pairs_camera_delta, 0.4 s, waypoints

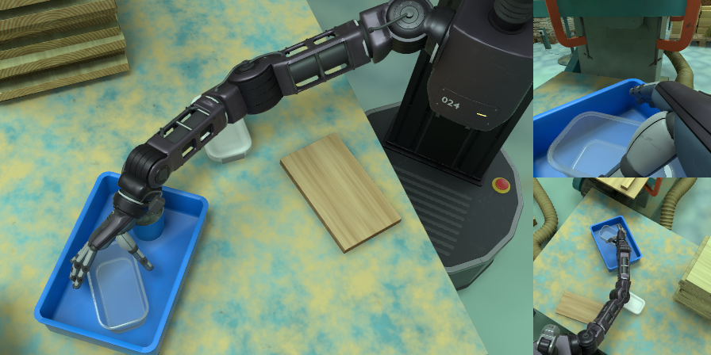R -262 173 1151, 16 94 30, -94 24 -26, 81, tips 14 -18 100, 20 107 95, 3 109 100, -13 112 91, -33 105 70. Camera 1719, 5 -51 -86

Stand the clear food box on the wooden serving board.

position x=-1 y=+19 z=+24 rotation rx=+0.4 ry=+0.2 rz=+0.0 thumb thumb_x=+0 thumb_y=+0 thumb_z=+0 index index_x=+0 index_y=+0 index_z=+0 middle middle_x=+0 middle_y=+0 middle_z=+0 ring ring_x=+0 ring_y=+0 ring_z=+0 little little_x=+0 little_y=+0 little_z=-1
